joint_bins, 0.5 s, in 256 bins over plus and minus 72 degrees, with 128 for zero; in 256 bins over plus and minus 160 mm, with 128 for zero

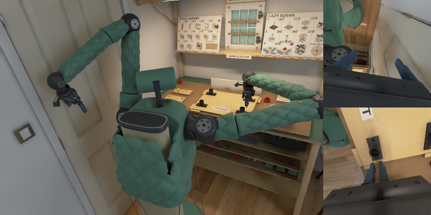R joints 122 70 -119 123 -80 86 -33, 613 -383 121, 0 1 -100, 99 -12 0, 12. L joints 157 -3 24 135 20 84 13, -121 423 427, 33 12 -94, 6 99 15, 110. Torso joints 574. Base. Camera -826 -529 991, 74 44 -51, 43 -89 -14

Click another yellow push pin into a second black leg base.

125 129 127 129 125 126 128 0 128 128 128 128 128 128 128 255 128 128 128 128
